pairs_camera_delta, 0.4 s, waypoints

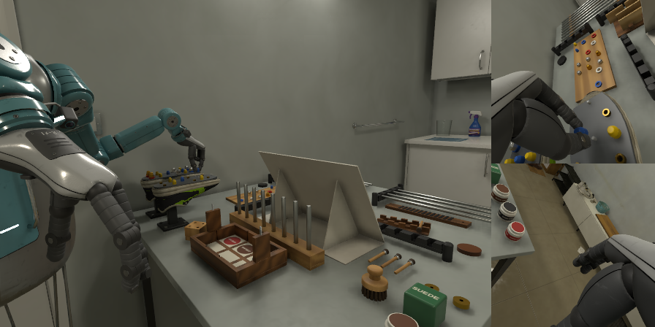R -155 98 283, 4 98 18, 92 3 -39, 96, tips 15 -12 123, 21 106 124, 4 106 125. L -189 17 1092, 4 98 18, -56 17 -81, 1, tips 15 -36 125, 16 -59 126, 7 -45 63. Base. Camera 416, -4 -98 -18

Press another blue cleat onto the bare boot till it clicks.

R: position x=+0 y=+0 z=+0 | L: position x=+2 y=+6 z=+1 rotation rx=-1.3 ry=-0.2 rz=+1.0 grip=-1 thumb thumb_x=+2 thumb_y=-15 thumb_z=-5 index index_x=+2 index_y=+14 index_z=-5 middle middle_x=+0 middle_y=+0 middle_z=+0 | base forward=+0 left=+0 turn_left=+0.0
